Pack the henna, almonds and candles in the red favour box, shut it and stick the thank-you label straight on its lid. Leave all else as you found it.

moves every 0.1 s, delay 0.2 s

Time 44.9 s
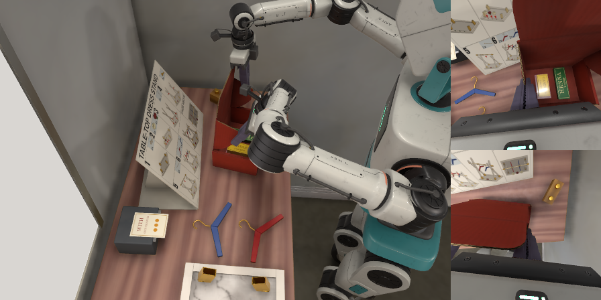C551 R522722495506600498532500595002e590651507 L512735446452587511522499598002e528647370

R514511497504500515500e533492524 L506512498504500516500
R513511497504500514500 L505512499504500514500
R511510497503500512500 L504510499503500512500
R508508497502500509516 L503508499502501509500
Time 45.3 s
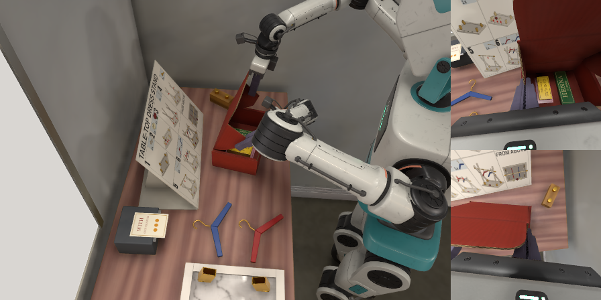C551 R528726493481598505533502594002e606647520 L514739445432572517521497598002e531648378

R504504498 L501505496498505506500
L500502493495509503500
L499501495496507501500
L500501498
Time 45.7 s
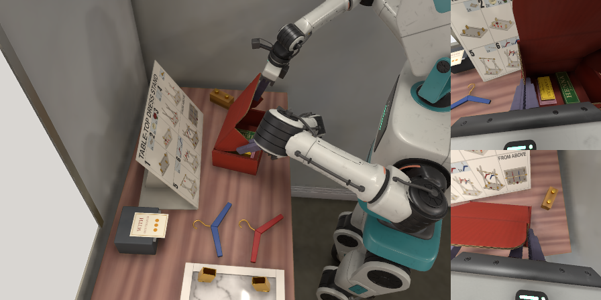C551 R530729492470595508533503594019e613647525 L515742444425563521527500596002e532652384

hold
hold
hold
hold
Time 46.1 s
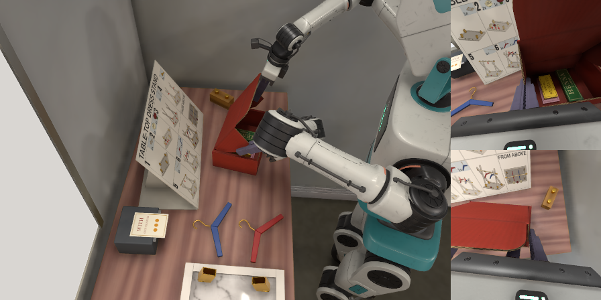C551 R530729492471595507533503594019e613647525 L515742443425563523531502595002e532651382

R502495499
R504490498
R505482498500499501500
R507476497500497500500
R507475497501493498500
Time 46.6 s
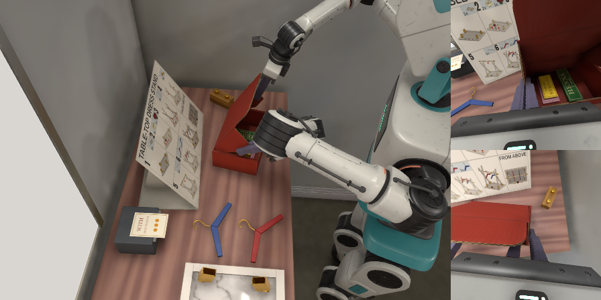C551 R532726492470595507533503594019e614646525 L515742443425563523531502595002e532651382

R505477496501490498500
R502481495501486498500
R501486495502483497500
R499487495503482496500
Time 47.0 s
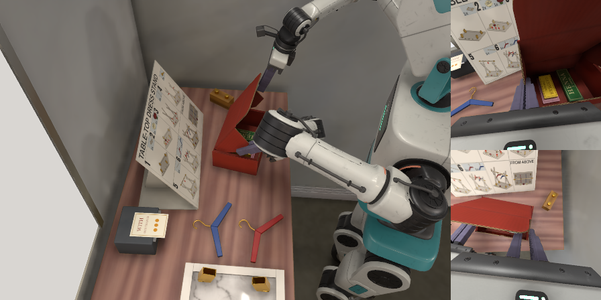C551 R534715490471596505521501598018e617642525 L515742443425563523531502595002e532651382

R498486495502482496540
R498485494502482496540
R497485494502482497540e494493494
R495485495502482497540
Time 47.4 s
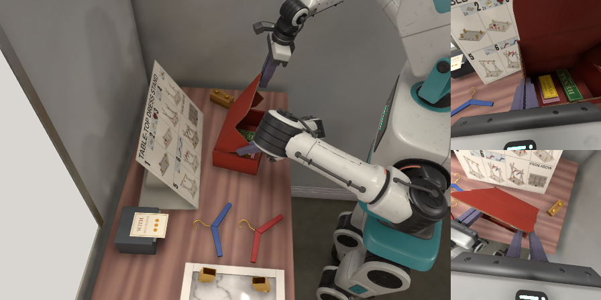C551 R534709487476597501493498600018e616641524 L515742443425562523531502595002e532651382

R494485496502482497540
R492485496502482497530
R490486496503482497500
R488487497503482497500
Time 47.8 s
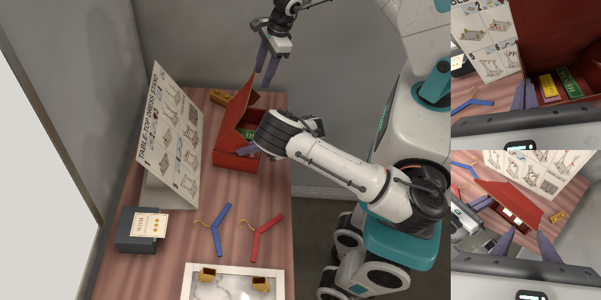C551 R532702485481598498466496594058e612639521 L515742443425563522530502595002e532651382

R487489498502482497500
R486491498502481497500
R485492498502481497500
R484495498503482497500
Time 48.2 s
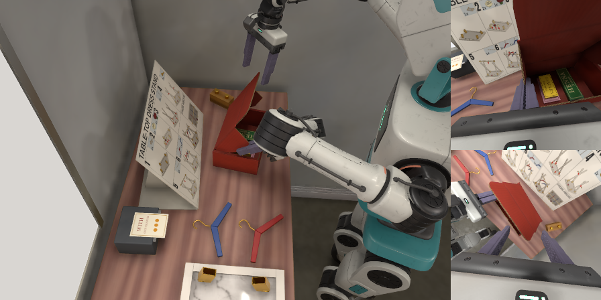C551 R527696484487599496441495580086e605638516 L515742443425563522530503595002e532651382

R483498498503482497500
R483501498502482497500
R484504497502482497500
R486508497503482497500
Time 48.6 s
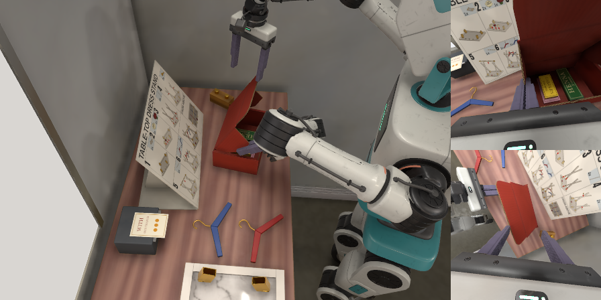C551 R519694483493600497420496560086e596639508 L515742443425563522531503595002e532651382

R488511496503483497500
R494514495502486498500
R501515495501489498500
R508516495501493498500
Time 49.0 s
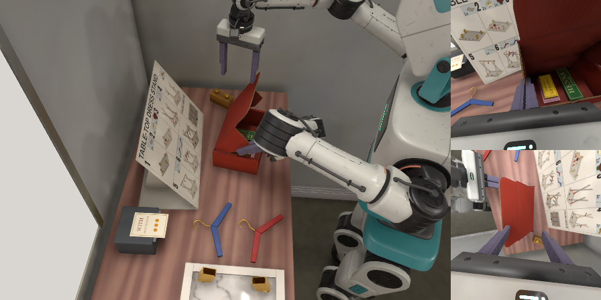C551 R514698481499600499407499536086e588642499 L515742443425562522531503595002e532651382

R513517494501496499500
R515520495500498499500
R515524496499500498500
R513527497498501497500 L499500500
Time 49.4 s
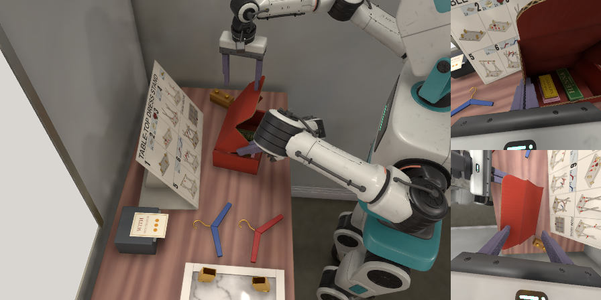C551 R518705479501600500404501527086e588644501 L515742443425562522531503595002e532651383

R510527497498501496500e500509505
R507526498499500495500
R503525499499500494500
R498524501498500494500
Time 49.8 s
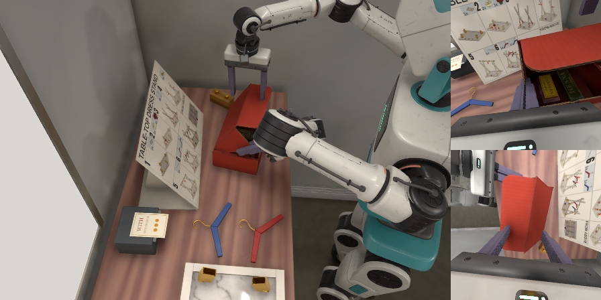C551 R523715477506600498404507527085e589648505 L515743443425562523531502595002e532651383

R493523502499500495500
R492518503499500496500 L499499500500500499500
R492513503499500498500
R494507502 L500500500
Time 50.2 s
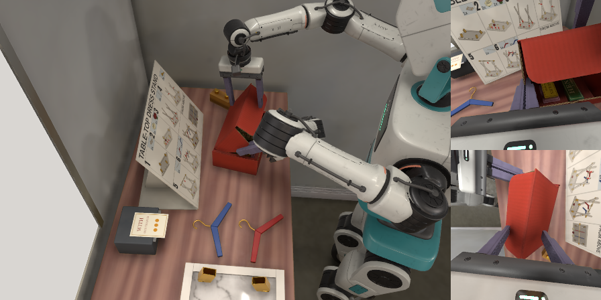C551 R521724478516599496405516526086e584654500 L515742443426563523531502595002e532651382

hold
hold
R499501501500501501462
hold
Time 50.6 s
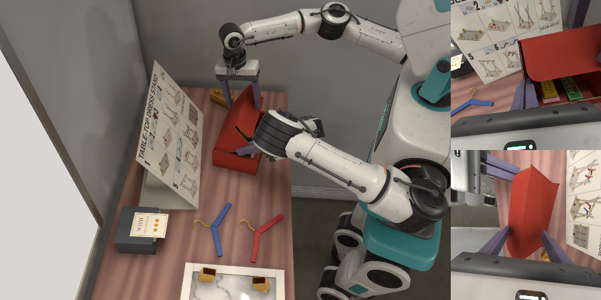C551 R520727478517598495405518526086e582657496 L515742443426563523531502595002e532651382

hold
hold
hold
hold
hold
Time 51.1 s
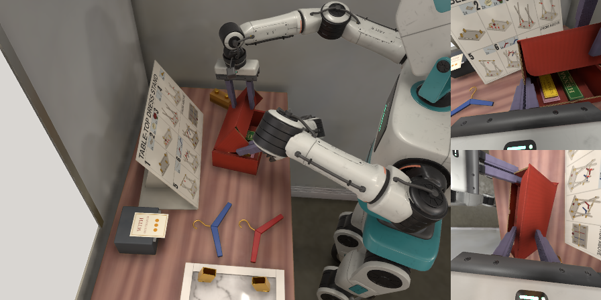C551 R519727479516599495405517526050e582657497 L515742443426563522531502595002e532651382

hold
L500500500500500500514
hold
hold
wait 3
